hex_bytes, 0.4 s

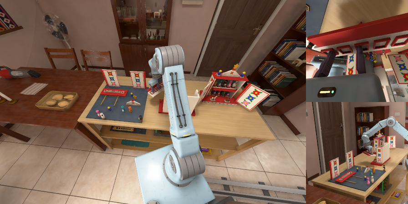R 39 549 633, 11 98 -16, 68 4 73, 55. Base. Head -19 49. Camera 711, 0 76 65, 100 0 0

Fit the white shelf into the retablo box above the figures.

6559D18158D07AAB7E5B7800800800800800
